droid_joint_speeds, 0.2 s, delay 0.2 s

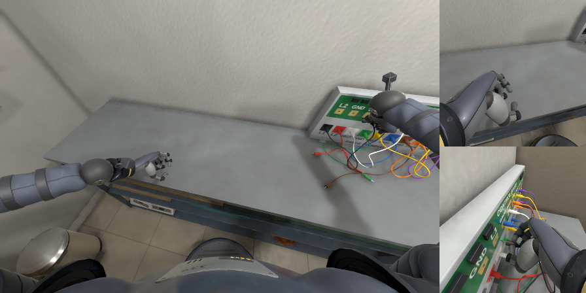R joints 67 74 -72 84 37 -81 134, 559 -642 175, 51 -16 -85, -30 -95 0, 2, tips 18 34 106, 19 57 108, 7 45 62, -11 43 55, -22 42 50. L joints 75 78 -107 128 51 -20 70, 412 182 90, -10 -56 -82, -98 18 0, 13, tips 17 -27 107, 17 -67 107, 7 -44 74, -10 -40 66, -22 -39 60. Torso joints 752. Base. Head -2 52. Camera 125 -3 597, 62 -2 -79, -3 -100 0

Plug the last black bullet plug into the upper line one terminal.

[0.01, -0.09, 0.01, -0.11, -0.02, 0.01, -0.04, 1.00, 0.000, 0.000, 0.000, 0.000, 0.000, 0.000, 0.000, 0.000, 0.000, 0.000, 0.000, 0.000, 0.000, 0.000, 0.000, 0.00, -0.01, 0.00, -0.01, 0.01, 0.00, -0.01, 0.86, 0.000, 0.000, 0.000, 0.000, 0.000, 0.000, 0.000, 0.000, 0.000, 0.000, 0.000, 0.000, 0.000, 0.000, 0.000, 0.000, 0.000, 0.000, 0.00, 0.00, 0.00]
